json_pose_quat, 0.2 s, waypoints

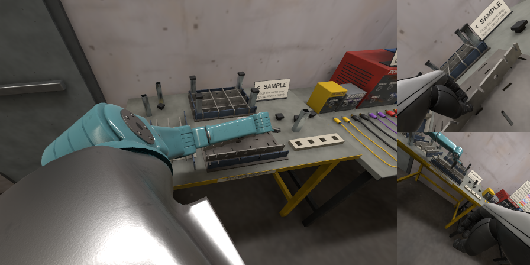R 462 -317 225, 0 1 -100, 50 87 1, 13, tips 15 33 124, 21 61 125, 5 60 125. L 512 466 56, 1 12 -99, -29 -95 -12, 0, tips 16 -40 124, 18 -55 125, 5 -53 124. Base. Head 62 44. Camera 80 73 606, 34 63 -70, 88 -48 0
{"right": {"position": [0.462, -0.317, 0.225], "rotation": [0.001, 0.259, 0.966, 0.003], "gripper": 0.013, "thumb": [0.015, 0.033, 0.124], "index": [0.021, 0.061, 0.125], "middle": [0.005, 0.060, 0.125]}, "left": {"position": [0.512, 0.466, 0.056], "rotation": [0.059, -0.987, 0.147, 0.002], "gripper": 0.000, "thumb": [0.016, -0.040, 0.124], "index": [0.018, -0.055, 0.125], "middle": [0.005, -0.053, 0.124]}, "base": [0.000, 0.000, 0.000], "head": [1.075, 0.769]}

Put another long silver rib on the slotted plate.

{"right": {"position": [0.462, -0.318, 0.225], "thumb": [0.015, 0.033, 0.125], "index": [0.020, 0.061, 0.125]}, "left": {"position": [0.512, 0.465, 0.057], "rotation": [0.065, -0.986, 0.155, -0.006], "thumb": [0.017, -0.062, 0.115], "index": [0.019, -0.039, 0.118], "middle": [0.005, -0.048, 0.121]}}
